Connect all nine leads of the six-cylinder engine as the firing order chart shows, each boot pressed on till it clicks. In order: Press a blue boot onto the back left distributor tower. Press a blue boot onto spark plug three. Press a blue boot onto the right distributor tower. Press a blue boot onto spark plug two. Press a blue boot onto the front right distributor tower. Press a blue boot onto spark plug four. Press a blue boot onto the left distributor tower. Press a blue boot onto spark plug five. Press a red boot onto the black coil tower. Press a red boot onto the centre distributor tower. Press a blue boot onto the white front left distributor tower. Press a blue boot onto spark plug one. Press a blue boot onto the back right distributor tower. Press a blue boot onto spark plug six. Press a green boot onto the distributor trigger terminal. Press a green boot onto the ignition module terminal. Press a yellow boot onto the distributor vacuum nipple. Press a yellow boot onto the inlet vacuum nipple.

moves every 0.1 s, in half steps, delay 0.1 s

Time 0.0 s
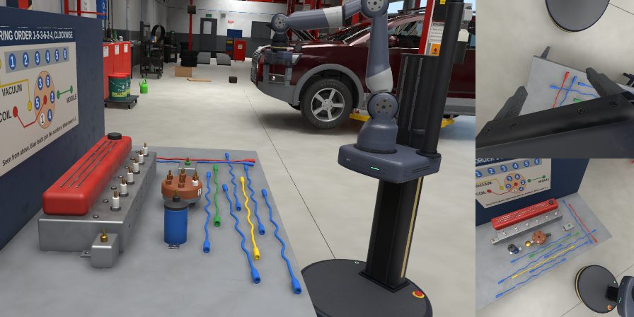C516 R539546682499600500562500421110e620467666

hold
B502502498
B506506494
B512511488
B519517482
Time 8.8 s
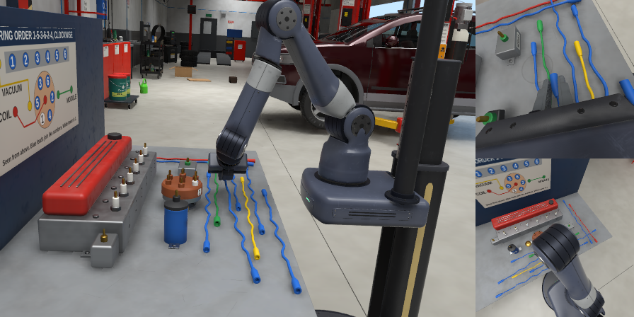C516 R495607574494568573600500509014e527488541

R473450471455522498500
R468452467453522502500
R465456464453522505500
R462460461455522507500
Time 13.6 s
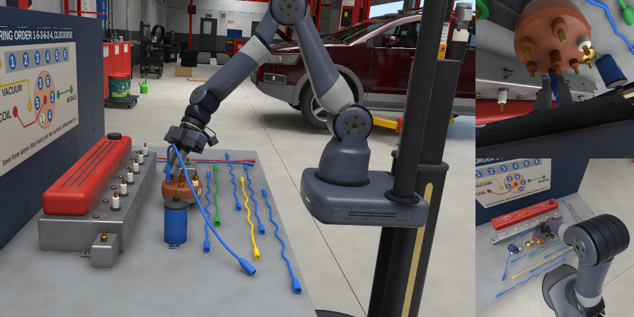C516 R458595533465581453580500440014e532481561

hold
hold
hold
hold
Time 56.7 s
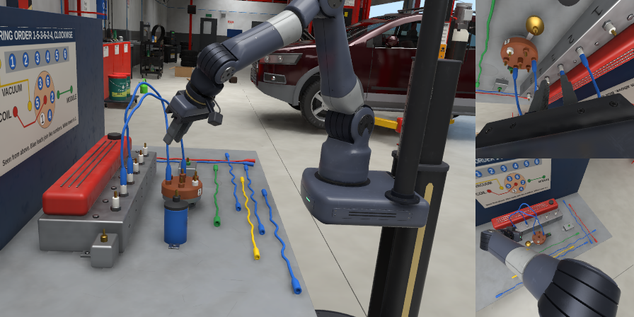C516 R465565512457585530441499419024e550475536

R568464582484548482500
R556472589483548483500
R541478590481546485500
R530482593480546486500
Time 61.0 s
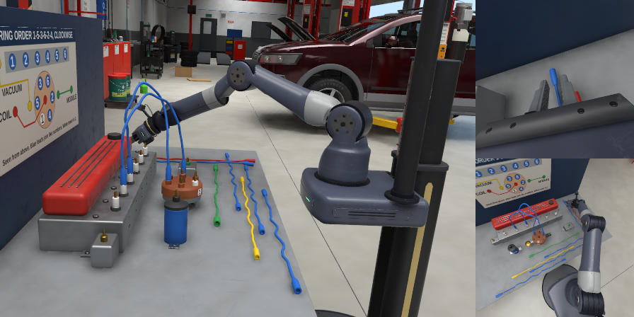C516 R395608641418558498497500600024e507534605

R462528491500496500500
R467530491500496500500
R479526496
R490516499500500503500
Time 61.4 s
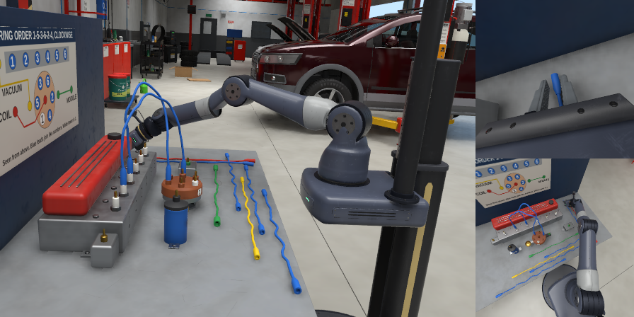C516 R388614639419558496495500600024e505546605

R496510499
hold
hold
hold
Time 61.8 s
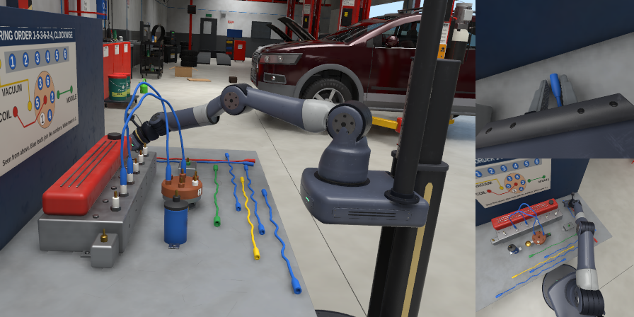C516 R387617639418557496495500600024e504551605

R503498500500500500477
hold
hold
R501498499
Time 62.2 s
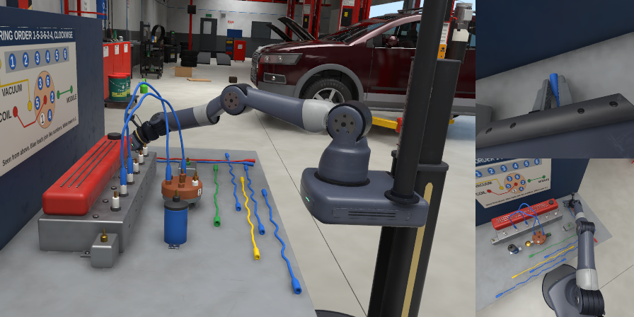C516 R387617639418557496495500600015e504551605

hold
hold
R501490499
R504478498501498499500
R513456493500492494500
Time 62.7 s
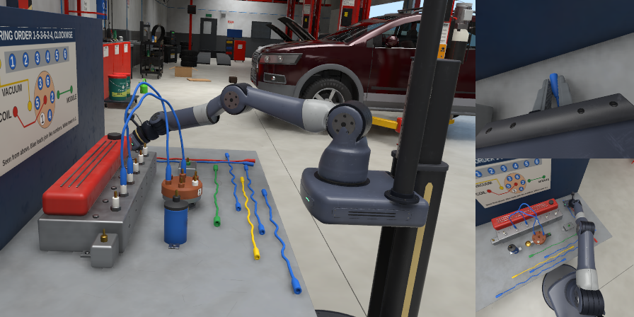C516 R387616639418557495494500600014e504551605

R525440485501484487500
R541424478502474480500
R557418469504466473500
R570422462506464470500
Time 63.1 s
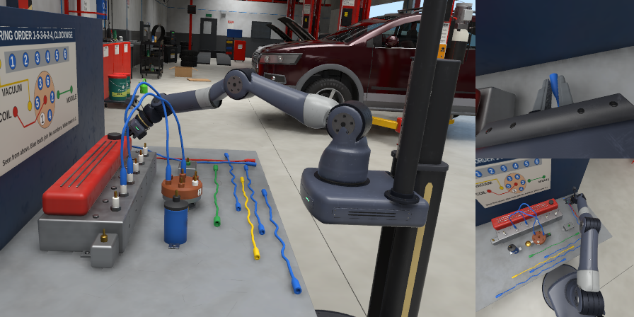C516 R393602636427566485480500598014e506538605

R580424457511460469500
R585432452512458470500
R589436447512458470500
R595442441516460471500
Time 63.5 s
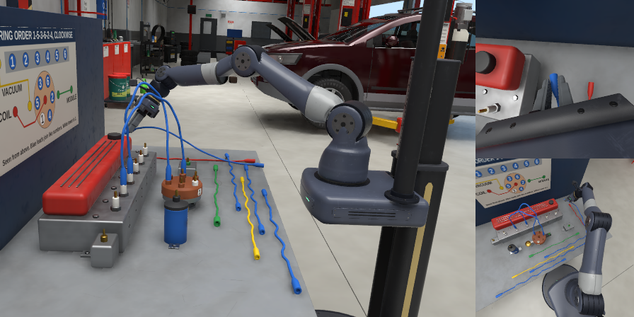C516 R410587626449582473452499588014e511520603

R598448441518460473500
R599454437518458476500
R602458431521458476500
R600464430524458478500
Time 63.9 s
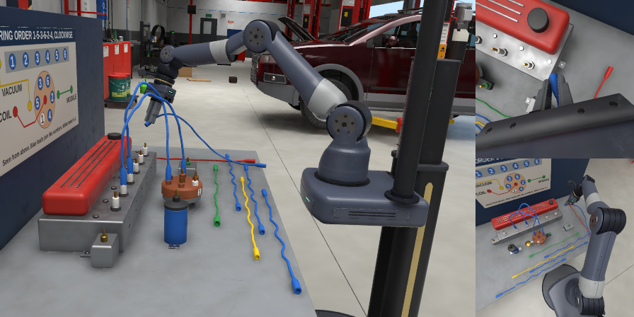C516 R431576613474593474428499569014e519501594

R599468429524458481500
R596472426524458484500
R595476424525458485500
R590480420527456487500
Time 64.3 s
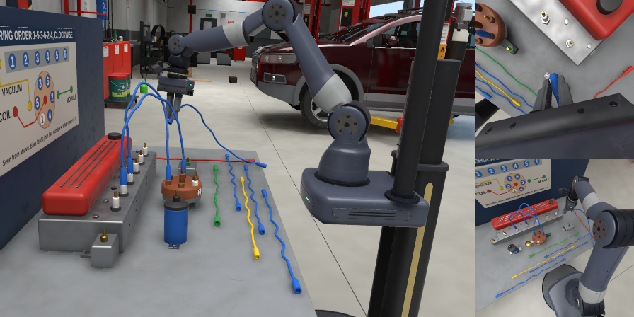C516 R452569598492599487410499543014e531485581

R583484422527456490500
R578488422525456491500
R569492422525456494500
R561498422525456497500
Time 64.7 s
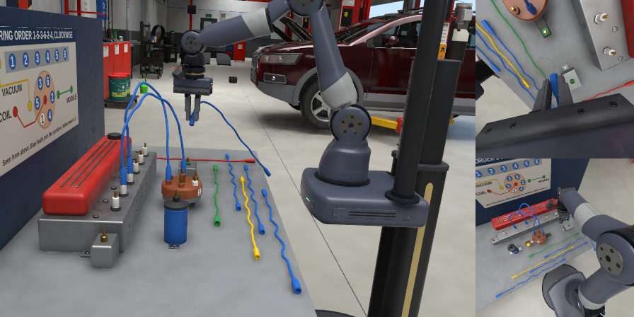C516 R470566580500600506401500512014e545474568

R555502422525456499500
R547506425526456502500
R537510430524456504500
R524516434521456507500
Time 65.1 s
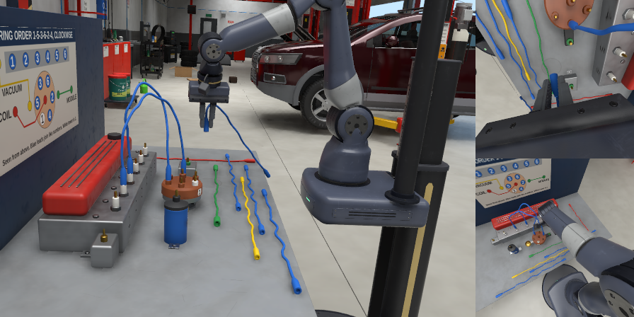C516 R481567564494597525402500478014e557469559

R514520439520456508500
R506526448520456508500
R496534452519454510500
R485542461517456514500
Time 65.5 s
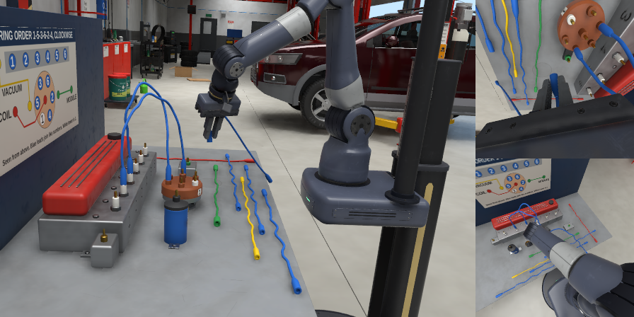C516 R483573550477590536416500446014e561468553

R477546469514458514500
R473550479513462512500
R473548488509470511500
R480536495504482507500
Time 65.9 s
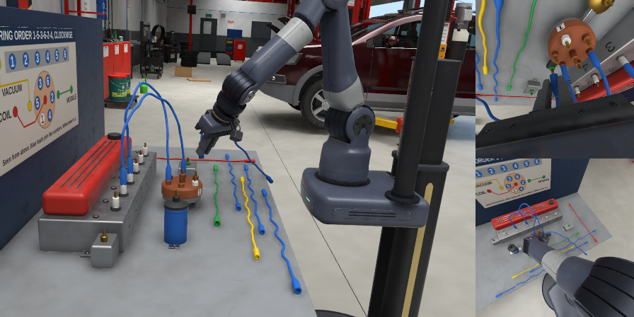C516 R478583544458583536435500424014e555471548

R492520500
R497508503500498500500
R500502503
hold
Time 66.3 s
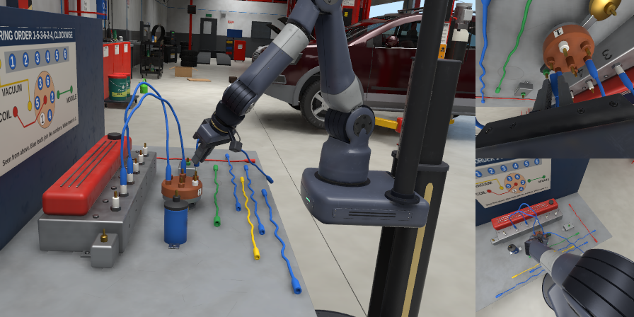C516 R476587543454582534440500420014e551473546

hold
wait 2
R500498503
R500500506
hold
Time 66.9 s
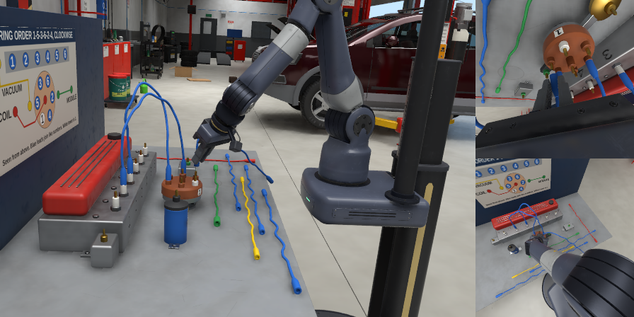C516 R476587544454582534440500420014e551473546

hold
hold
hold
hold
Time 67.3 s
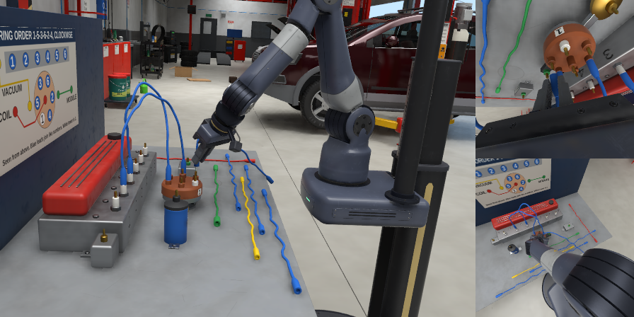C516 R476588544454582535440500420014e550473546

hold
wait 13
R500502503501500501500
R499508501
R500514500501500501500
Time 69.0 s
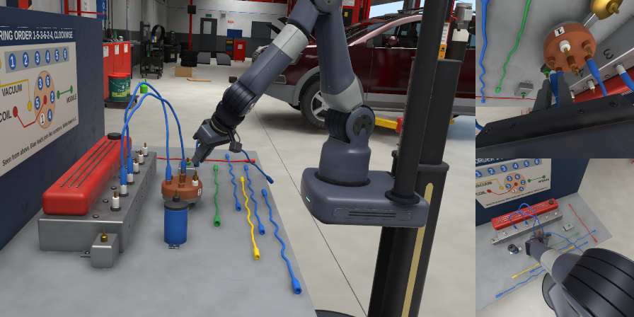C516 R476588544454582535440500420014e550473545

R500518500
R501522501
R500522503
R500522503
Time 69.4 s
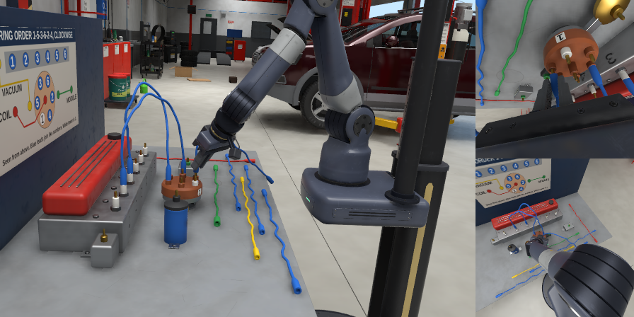C516 R476592544454581536440500420014e547475544

R501526501
R501522501
R501520501
R501510501
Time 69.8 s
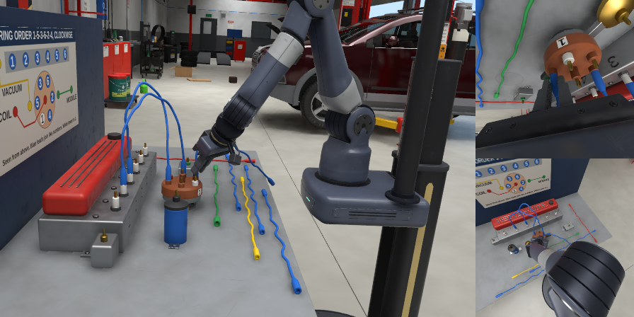C516 R476595544453580536440500420014e544476543

R501506501
R501500501
R501494501
hold
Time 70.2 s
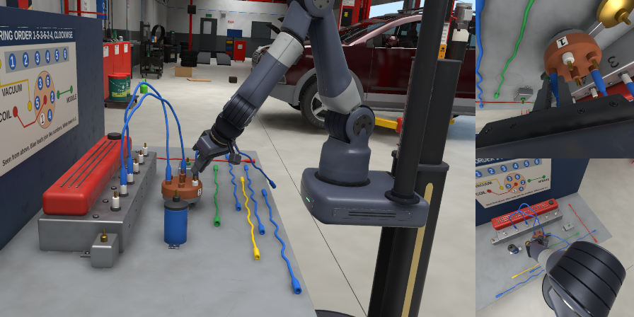C516 R476595544453581535440500420014e545476543

hold
hold
hold
hold
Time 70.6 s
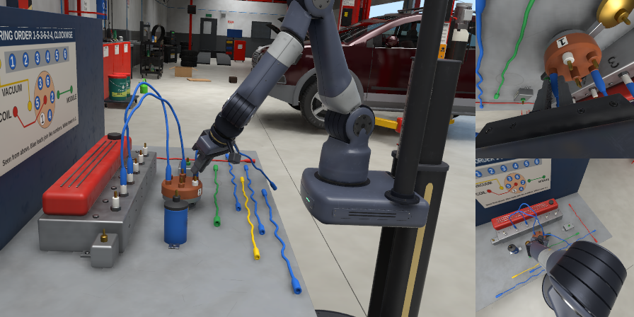C516 R476595544454582535440500420014e545476543

hold
R501494501
hold
hold
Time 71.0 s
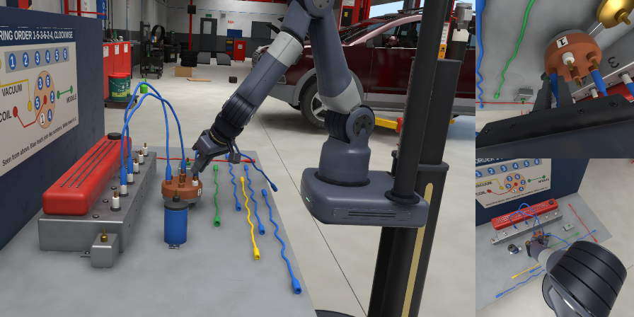C516 R476595544454582535440500420014e545476543

hold
hold
hold
hold
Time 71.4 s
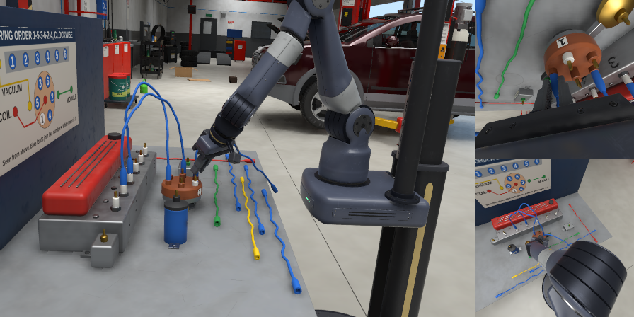C516 R476595544454582535440500420014e545476543

hold
hold
hold
hold
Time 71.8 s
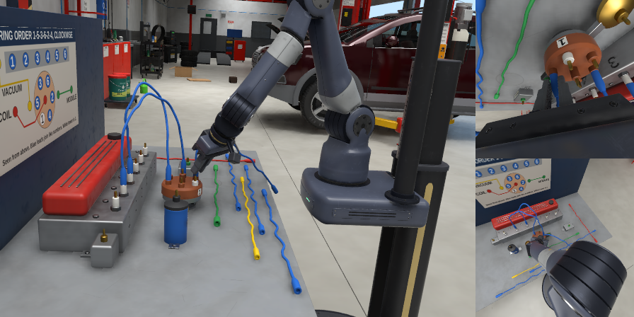C516 R476595544454582535440500420014e545476543

hold
hold
hold
hold
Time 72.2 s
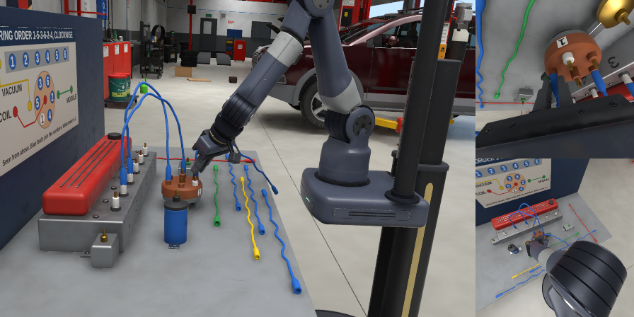C516 R476595544454582535440500420014e545476543

hold
hold
hold
hold
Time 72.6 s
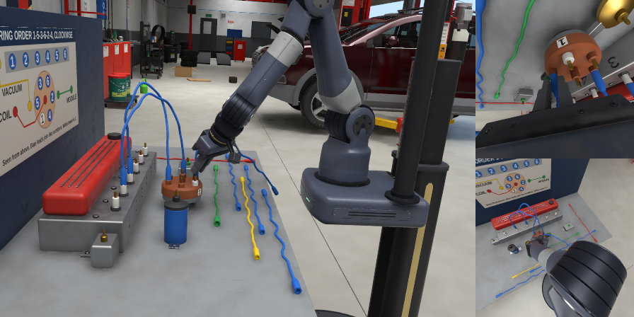C516 R476595544454582535440500420014e545476543

hold
hold
hold
hold
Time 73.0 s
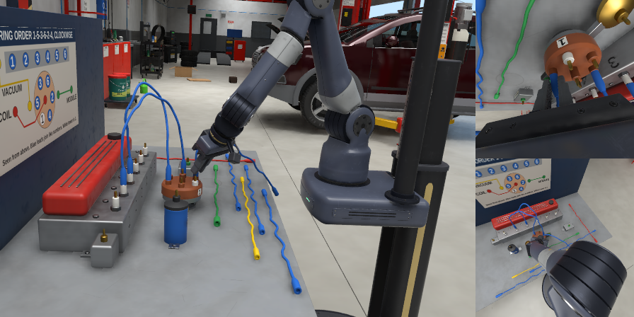C516 R476595544454582535440500420014e545476543

hold
hold
hold
hold
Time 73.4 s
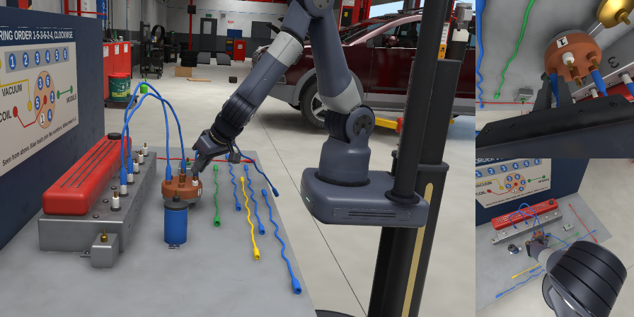C516 R476595544454582535440500420014e545476543

hold
hold
hold
R501494501500500503510
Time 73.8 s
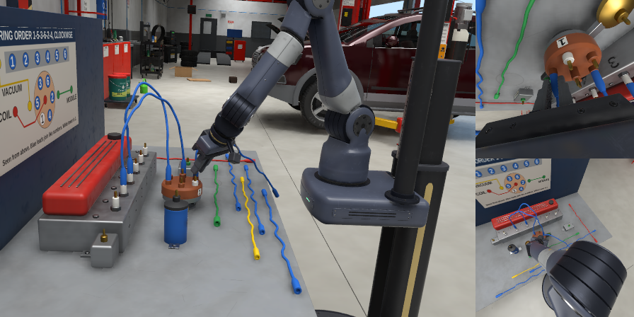C516 R476595544454582535440500420014e545476543

R501494501500500503509
hold
hold
hold
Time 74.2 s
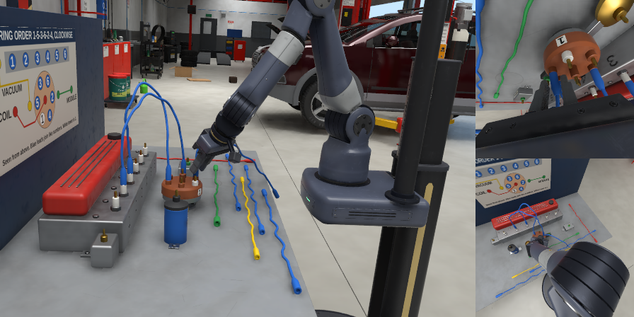C516 R475594544453581535440499420023e545476543

R507492498
R513480493
R524462487499498499500
R538448486498496496500
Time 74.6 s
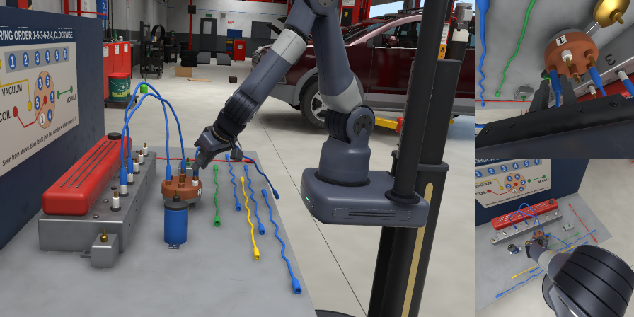C516 R477591543453581535440500420023e547475544

R555442495496490490500
R569444508490484485500
R584454528485478478500
R594466546484472471503
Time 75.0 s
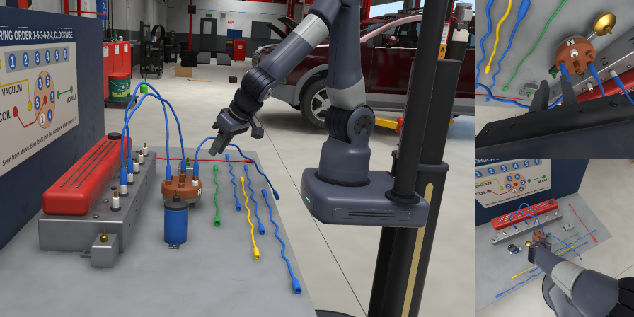C516 R491579543458587526448500415023e565468552

R595480560484468465500
R593492570485466464500
R586504577488466466500
R581514586491464469500
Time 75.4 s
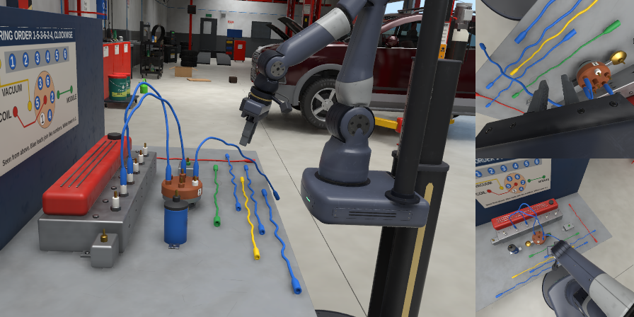C516 R511575556476597507470500404026e588465562

R575524592494464469500
R570530598498464470500
R560534599499464475500
R554538602501462476500
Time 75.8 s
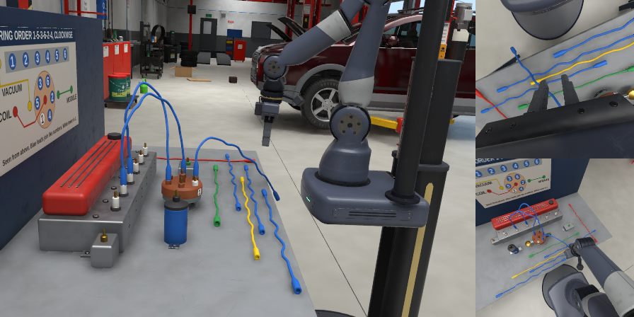C516 R526581577497600500498500400026e590465560

R549544608502460480500
R542548607504458484500
R536556604505454489500
R532564600505454491500
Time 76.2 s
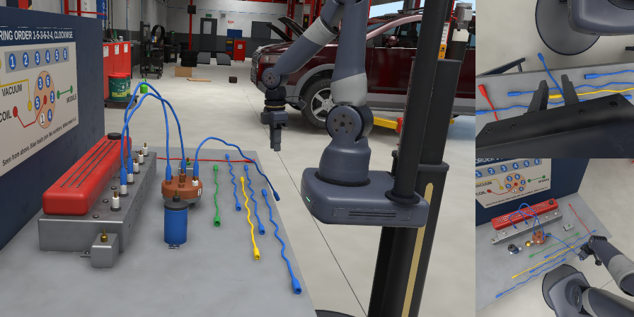C516 R536591599509600502528499404026e576466567

R526568589506456494500
R520564569504462496500
R514552546503472497500
R509536528503482500500
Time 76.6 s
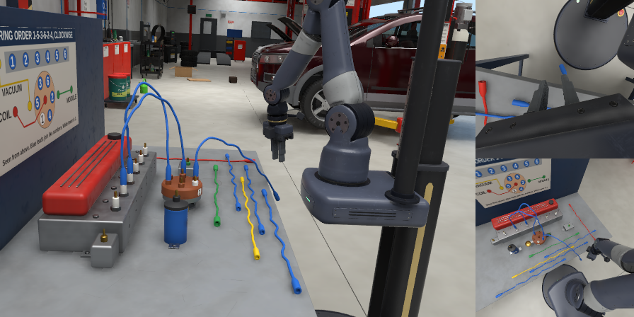C516 R541605617512599507556499417026e562470583

R505516513501492501500
hold
hold
hold
hold
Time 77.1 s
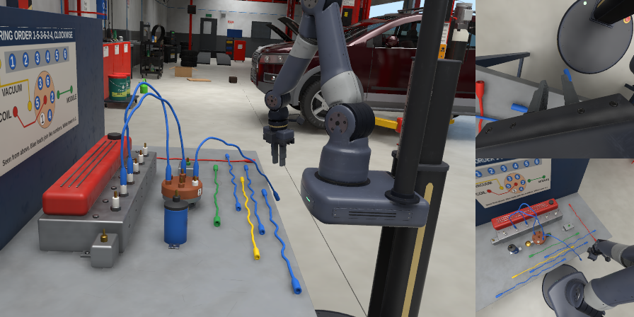C516 R542608619511599508560500420026e559473589

hold
R501500499
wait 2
R499500499
hold
R501502499500498500497
R503510491496496504500
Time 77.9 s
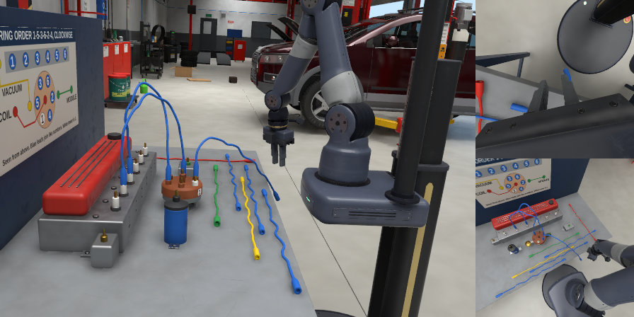C516 R542608619511599508560500420026e559473589

R502522483492494511500
R504538473486490517500
R505550469482488522500
R504548476483488520500
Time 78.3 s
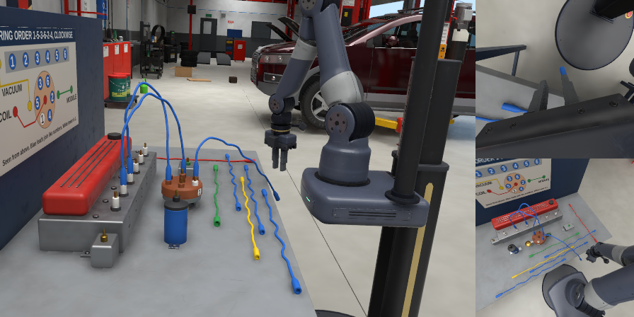C516 R542613615503600502564500423026e558475593

R504534487490492513500
R501518493494494506500
R500506497
hold
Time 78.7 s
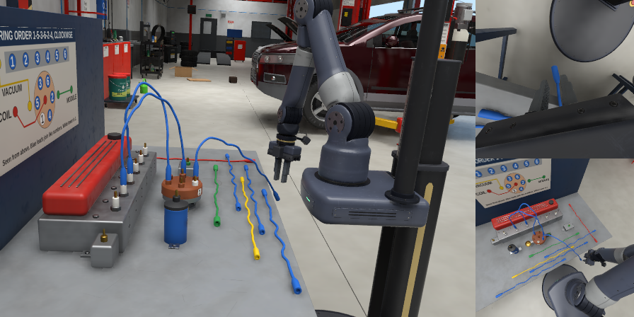C516 R543621612493600493569500428023e556480603

hold
R500508500
R500522497
R499538499
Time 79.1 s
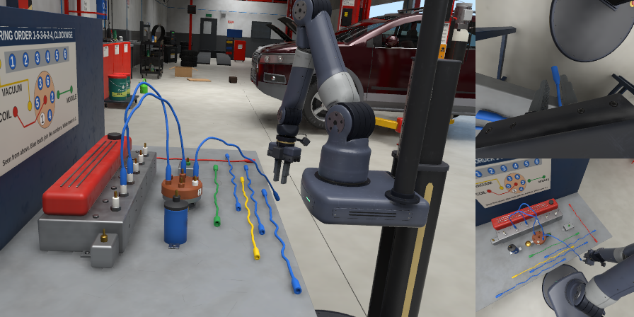C516 R543623612493600493569500428023e556481604

R499550499501502499500
R496546496
R494536492
R493522493
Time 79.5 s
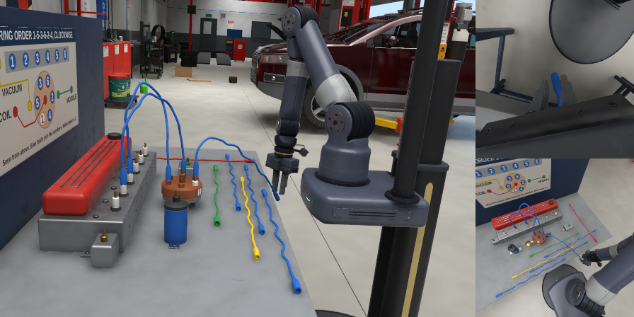C516 R542633611494600494569500428023e549489612

R494510494
R497502497
hold
hold
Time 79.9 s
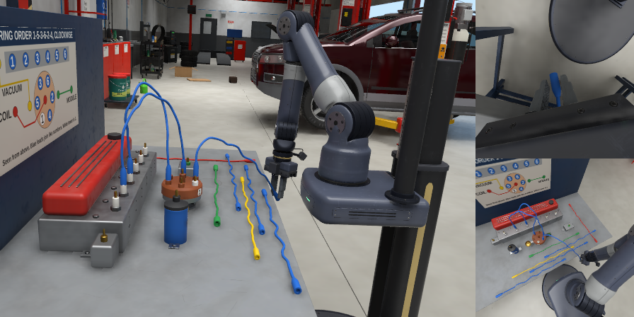C516 R541635610494600494569500428023e545492613

R500500500500500500477
hold
hold
hold
hold
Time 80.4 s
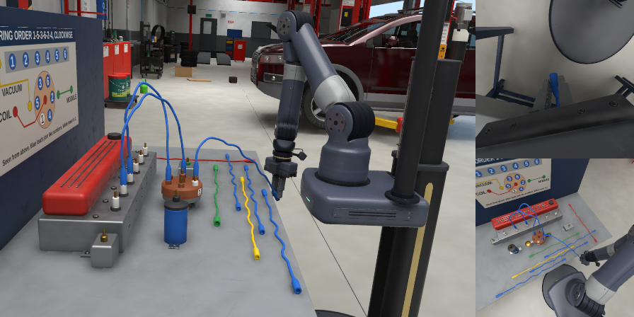C516 R541635610494600494569500428014e545492613

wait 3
R500490500
R500480500
R501464499
R501448499
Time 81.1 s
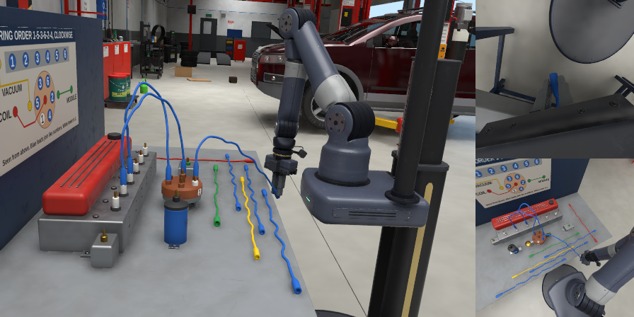C516 R541632610494600494569500428014e546490612

R501440499
R501434499
R497432497
R489428495499500501500
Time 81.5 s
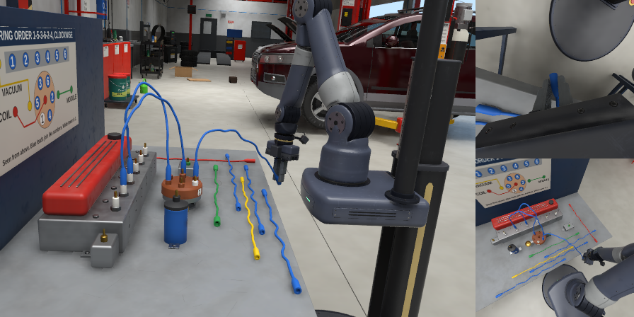C516 R541617610494600494569500428014e558476596

R471426484494498506500
R450426471490496510500
R427432460486494514500
R410440452481492517500
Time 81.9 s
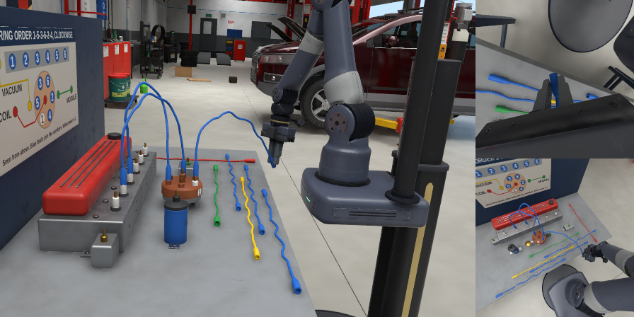C516 R533602605489599490570500429014e565470584

R400448448479492519500
R391452448482494519500
R389456449483496517500
R387460450483496514500
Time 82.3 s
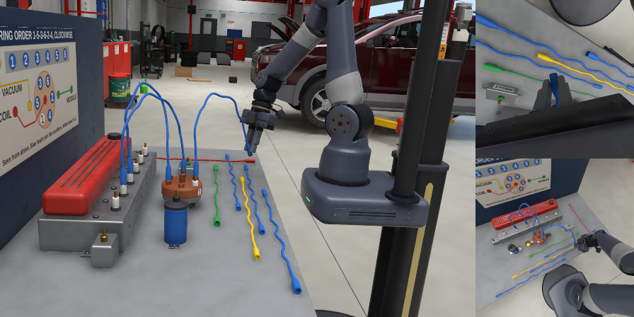C516 R511591594478595476574500433014e566468577

R384462450485494513500
R384462450485494513500
R387466450488496513500
R389470451488498513500
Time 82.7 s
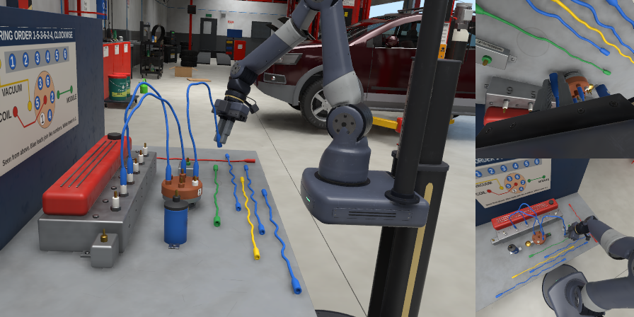C516 R486582582471589465577500436014e558470575

R389472449486498512500
R389476446487496510500
R387484439487496510500
R390492436487498510500
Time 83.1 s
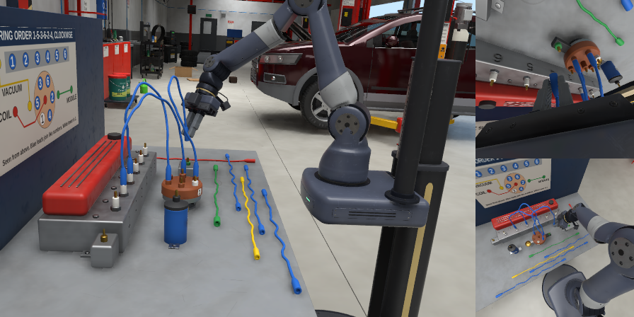C516 R462576570466583456579499438014e547474575

R394502434489498512500
R398512430492498509500
R415522435494500506500
R437528445496500504500
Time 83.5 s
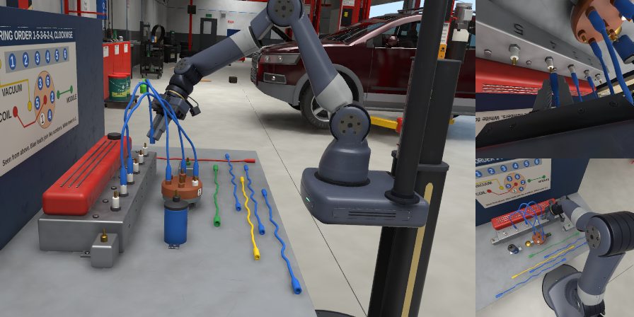C516 R440577555463578450580500440014e532482572

R463524467
R480520483
R494510494
hold
